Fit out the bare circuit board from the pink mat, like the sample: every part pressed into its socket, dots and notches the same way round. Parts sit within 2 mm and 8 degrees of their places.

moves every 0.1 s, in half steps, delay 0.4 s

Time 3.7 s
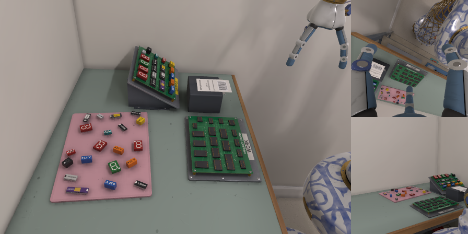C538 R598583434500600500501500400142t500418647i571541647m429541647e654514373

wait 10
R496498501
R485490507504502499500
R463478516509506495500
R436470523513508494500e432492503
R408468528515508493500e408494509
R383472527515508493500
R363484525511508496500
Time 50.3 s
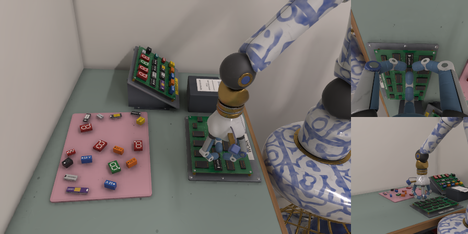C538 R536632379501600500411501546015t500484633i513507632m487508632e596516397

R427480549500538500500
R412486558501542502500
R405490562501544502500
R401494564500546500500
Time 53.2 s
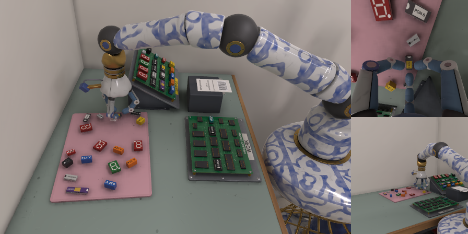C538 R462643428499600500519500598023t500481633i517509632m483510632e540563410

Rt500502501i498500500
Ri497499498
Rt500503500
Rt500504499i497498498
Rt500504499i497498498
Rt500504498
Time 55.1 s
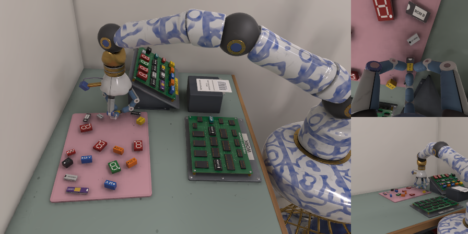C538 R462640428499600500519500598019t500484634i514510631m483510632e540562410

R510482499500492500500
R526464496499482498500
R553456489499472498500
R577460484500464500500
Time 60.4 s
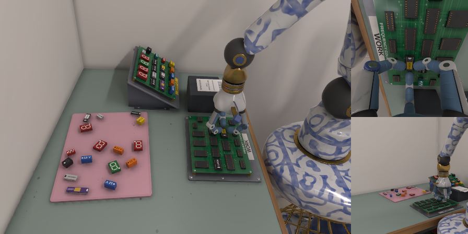C538 R544638412501600500411501546018t500483633i515508632m485508632e599515405

Rt500503498i496497497m504497497
R500504500t500501499i499499499m501500499
R500510500t500503499i496498498m504498498
R500516500t500504497i494497496m506497496
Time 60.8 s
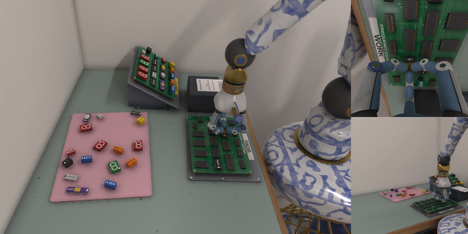C538 R544638411500600500411500546008t500488633i510506633m490506633e599515405

R500520500t500505497i493496495m507496495
R500524500
R500528500m506497497
R499528498i495498498
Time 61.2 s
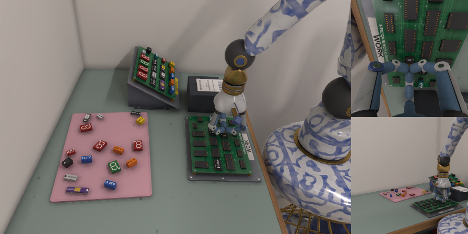C538 R544639411500600500411500546002t500490631i508504631m492504631e598515405

Rm506497499
Ri495498499
hold
R499522498t500503501
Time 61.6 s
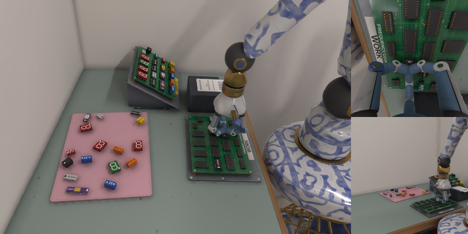C538 R544640411500600500411500546000t500492628i506503627m493504628e596515405

R500508500t500501502i498499501m503499501
R500490500t500496504i503503504m497502504
R500480500t500493504i507505504m493504504
R500472500
R500466500
R498466501i502501501
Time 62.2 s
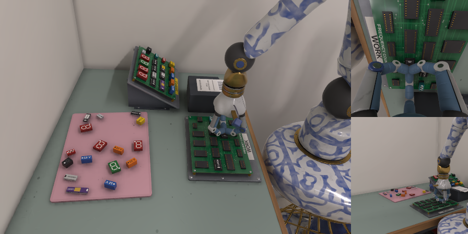C538 R544640411500600500411500546000t500492629i506503628m494503628e597515405

R500478500
hold
hold
hold
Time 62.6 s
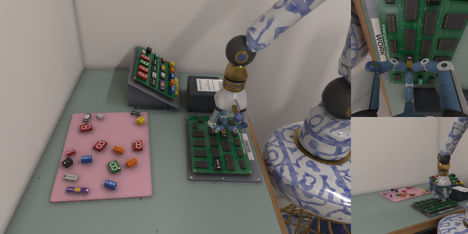C538 R544635411500600500411500546013t500485632i513507632m487507632e602514405

R480488504500494500500t500497500i502501500m498502500
R458476507503488501500
R428476511503482503500i502501500m498501500
R406480514503476503500
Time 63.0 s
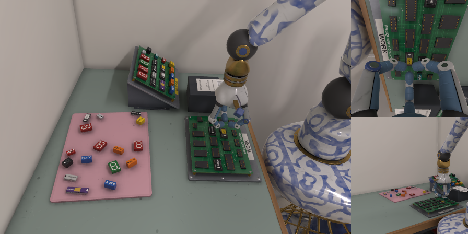C538 R544632411500600500411500546015t500485633i513508633m487507633e604514405

R386486518505470503500
R376490519505468503500
R374494520504470505500
R372498520504470507500
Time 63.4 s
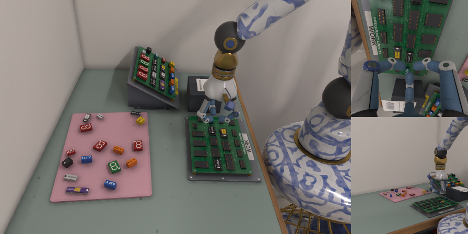C538 R533628413499600501407499536019t500482633i515509633m485509633e600515405

R372500520504468507500
R372502520504468507500
R372506520504468507500
R372508520504468507500
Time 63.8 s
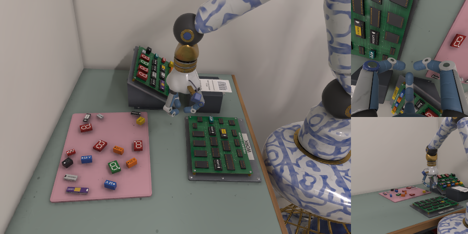C538 R506626417497600504401497514020t500482633i515509633m485509633e581521405

R372514520502468508500
R375518522502468508500
R387524520502472508500
R404530516502476508500
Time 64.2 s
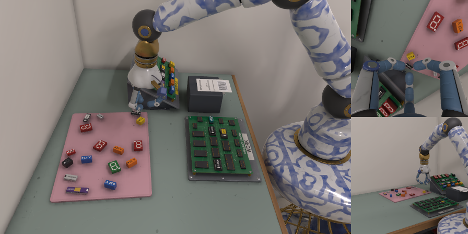C538 R479627421493600505401494490020t500482633i515509633m485509633e562533408

R434532511502480506500
R460532507500486506500
R482520504499494504500
hold
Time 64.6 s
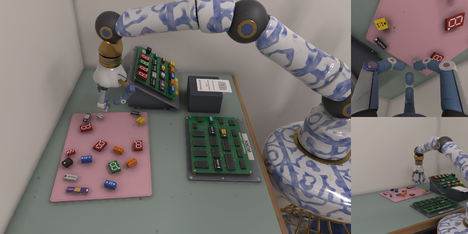C538 R454631425489599505405491469020t500482633i515509633m485509633e544555413

hold
hold
R496512501
R494522500
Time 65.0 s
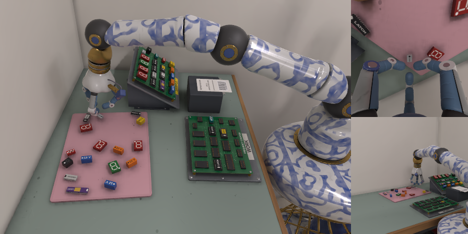C538 R447636426486599504409489461020t500482633i515509633m484509633e537571415

R496528499
R498524501
R500520500
R500514500
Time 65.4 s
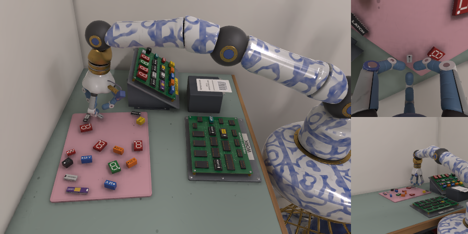C538 R447638426486599504409488461020t500482633i515509633m484509633e537572415

R500508500
hold
hold
R500498500
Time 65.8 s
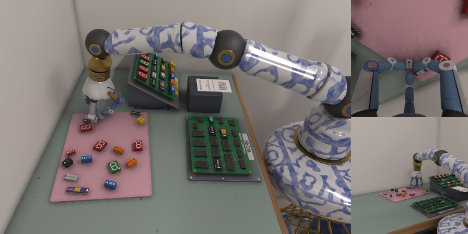C538 R446643426486599504409488461020t500482633i515509633m484509633e536574415

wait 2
Rt500502502i498499501
Ri497498498
Rt500503500
Rt500504498i497498498
Rt500504498i497499498
Rt500504498
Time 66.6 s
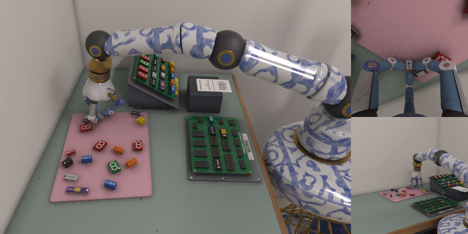C538 R446644426486599504409488461020t500482633i515509633m484509633e536574415

Ri498497498
Rt500503499
hold
hold
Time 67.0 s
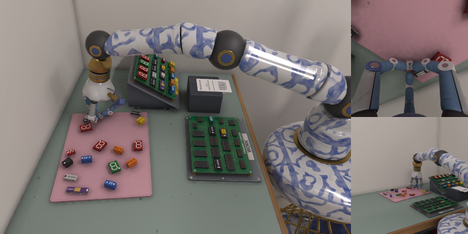C538 R446644426486599504409488461016t500485634i513508632m484509633e536574415

R500494500
R500486500
R500472500
R502460499
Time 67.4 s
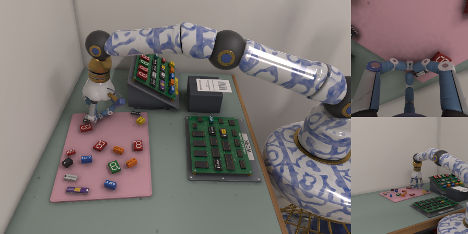C538 R446644426486599504409488461016t500485634i512509631m484509633e536574415

R502470499
hold
R498498501
hold
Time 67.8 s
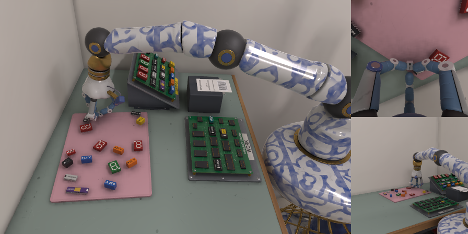C538 R446641426486599504409488461016t500485634i513509631m484509633e536574415

hold
R507496496500510500500
R513490489500522500500
R523488480500534500500
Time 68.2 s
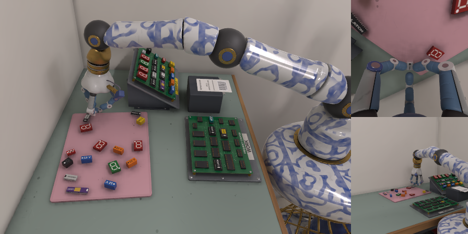C538 R446637426486599504409488461016t500485634i513509631m484509633e536573415

R531494471500542500500
R538498467500550500500
R540502466500552500500
R536506469500548500500
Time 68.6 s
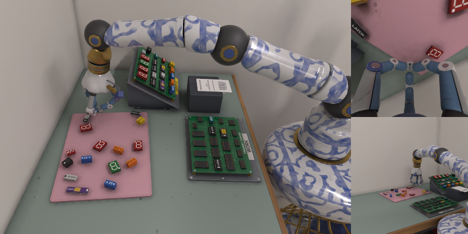C538 R447636425486599505406488468016t500485634i513509631m484509633e538570414

R530512476500542500500
R520518483500534500500
R511522490499522498500
R505524496499512498500
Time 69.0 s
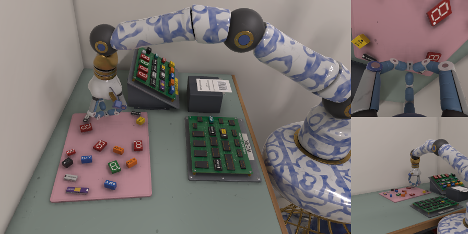C538 R455635419488599510401488502016t500485634i513509631m484509633e542557407

R501524497
R500520500
R500514500
R500508500
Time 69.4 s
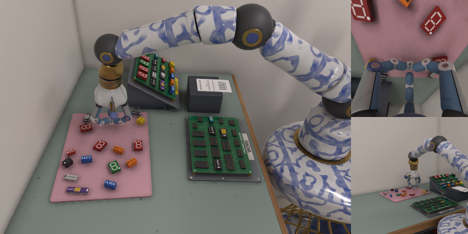C538 R459639415491599512405488527016t500485634i513509631m484509633e544555402

hold
hold
Rt500502499i499497499
Rt500501500i500499500
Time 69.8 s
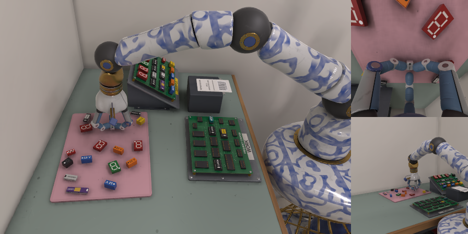C538 R460643415491599512405488529016t500485634i513509631m484509633e543556402

Rt500499500i501500500
Rt500498500i501501500m499501500
Rt500497500i502501500m498501500
Rt500496500i503502500m497502500
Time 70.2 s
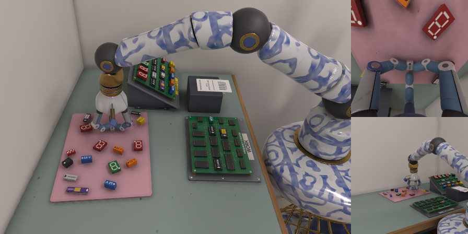C538 R460644415491599512405488529016t500486634i513509631m484509633e543556402

Rt500496499i502500500m499501500
Rt500498499i502500501m501500500
Rm501499500
Rt500500499
